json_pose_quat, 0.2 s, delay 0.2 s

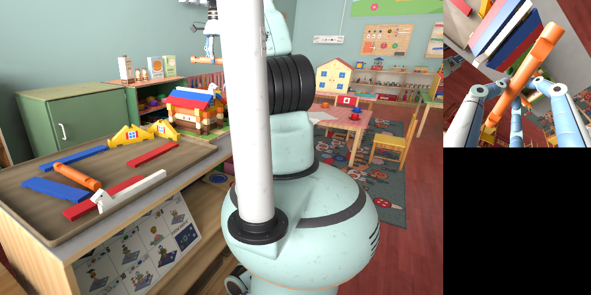R 425 -429 1123, 1 1 -100, 27 -96 -1, 29, tips 0 -21 149, 20 11 146, -21 10 147. Base. Camera -222 487 1197, 51 -76 -40, -83 -56 1
{"arm": {"position": [0.425, -0.429, 1.123], "rotation": [0.005, -0.990, -0.138, -0.006], "gripper": 0.029, "thumb": [0.000, -0.021, 0.149], "index": [0.020, 0.011, 0.146], "middle": [-0.021, 0.010, 0.147]}, "base": [0.000, 0.000, 0.000]}

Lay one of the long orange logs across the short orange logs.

{"arm": {"position": [0.390, -0.511, 1.105], "rotation": [0.003, -0.999, -0.036, -0.005], "gripper": 0.014, "thumb": [0.000, 0.004, 0.137], "index": [0.010, -0.007, 0.138], "middle": [-0.012, -0.007, 0.139]}}
